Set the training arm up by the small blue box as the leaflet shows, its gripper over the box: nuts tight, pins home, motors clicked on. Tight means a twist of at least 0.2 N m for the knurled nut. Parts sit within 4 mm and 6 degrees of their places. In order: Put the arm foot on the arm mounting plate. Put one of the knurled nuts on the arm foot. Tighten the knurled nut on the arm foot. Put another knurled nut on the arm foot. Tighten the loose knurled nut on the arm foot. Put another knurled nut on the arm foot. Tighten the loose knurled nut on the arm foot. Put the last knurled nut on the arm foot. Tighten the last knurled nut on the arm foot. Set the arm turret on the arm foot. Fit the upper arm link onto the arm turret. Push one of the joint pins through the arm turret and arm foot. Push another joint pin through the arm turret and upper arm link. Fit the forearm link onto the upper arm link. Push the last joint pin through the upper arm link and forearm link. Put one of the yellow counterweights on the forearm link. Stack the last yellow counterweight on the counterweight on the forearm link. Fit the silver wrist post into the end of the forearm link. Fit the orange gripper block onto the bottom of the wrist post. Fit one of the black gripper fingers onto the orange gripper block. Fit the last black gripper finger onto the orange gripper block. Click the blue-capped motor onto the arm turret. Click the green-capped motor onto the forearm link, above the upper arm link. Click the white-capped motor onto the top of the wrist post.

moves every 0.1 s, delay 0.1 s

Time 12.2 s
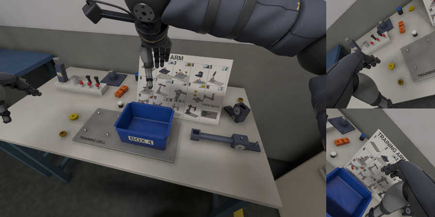C545 R490554340500600500502500600096t515488623i521606624m504606625r487607622l472604602e569520304 L391571323500600500498500400096t515512623i521394624m504394625r487393622l472396602e365576244 E502544

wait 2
R499501499499500501500
R497503497498499503500
R495505495497498504500e503500499
R493507493496498506500e504498498
R491507491494498508500e506500499
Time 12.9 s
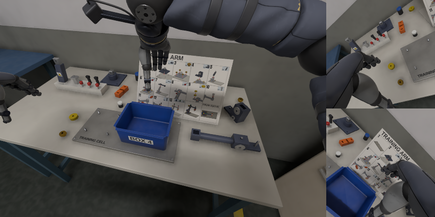C545 R488556337494600495500505600096t515488623i521606624m504606625r487607622l472604602e570520304 L391571323500600500498500400096t515512623i521394624m504394625r487393622l472396602e365576244 E502544

R489509489492498510500e507502500
R487510487491498512500e508502499
R485509484489498514500e509502499
R484508481488498515500e510503499
R483506478486499517500e511503498
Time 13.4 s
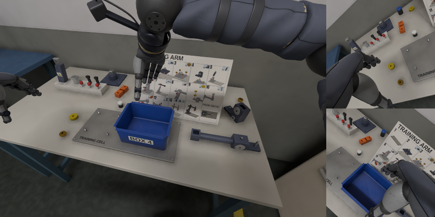C545 R479561328472593476493523597096t515488623i521606624m504606625r487607622l472604602e574522304 L391572323500600500498500400096t515512623i521394624m504394625r487393622l472396602e365576244 E502544

R482504476483500519500e512503498
R482500475481502521500e513504498
R482496474480504522500e514504497
R483491475478506523500e515504496
R485486477475507524500e516505496
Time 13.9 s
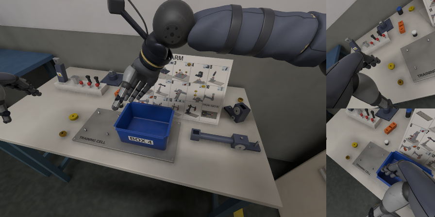C545 R468558313439561450483552584096t515488623i521606624m504606625r487607622l472604602e581523303 L391571323500600500498500400096t515512623i521394624m504394625r487393622l472396602e365576244 E502544

R487481482473509525500e516505496
R489476488471512525500e517506496
R492472495469515526500e517506495
R493466505464519527500e514506496
R492456518456523528500e508506498
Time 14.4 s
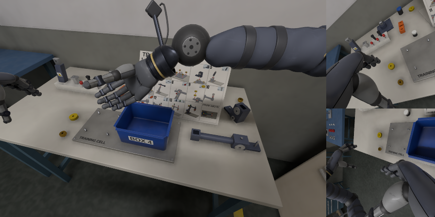C545 R461542309411494454468580551096t515488623i521606624m504606625r487607622l472604602e590526300 L391572323500600500498500400096t515512623i521394624m504394625r487393622l472396602e365576244 E502544

R492450532447525529500e502505501
R496451544441526530500
R502458553438525531500
R510470557436524532500
R517484559435523533500
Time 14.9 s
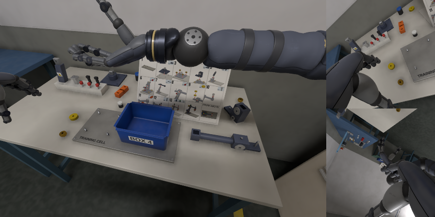C545 R462516340437443552425561476096t515488623i521606624m504606625r487607622l472604602e588528302 L391572323500600500498500400096t515512623i521394624m504394625r487393622l472396602e365576244 E502544

R522499557436522533500e494504504
R526513553437523534500e494504504
R528525544439525534500e494504504
R529536534441526533500e493504504
R528542524444527532500e493504504
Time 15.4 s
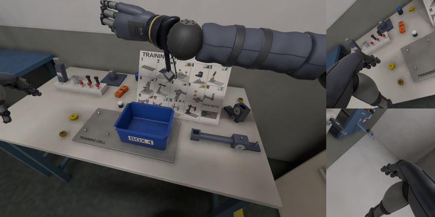C545 R477528366488511599402483489096t515488623i521606624m504606625r487607622l472604602e585530304 L391571323500600500498500400096t515512623i521394624m504394625r487393622l472396602e365576244 E502544

R531544514447529530500e497502502
R538541505453530527500e504502499
R550533498459530522500e514503495
R562523492464529517500e524503490
R570510488470525513500e535502483
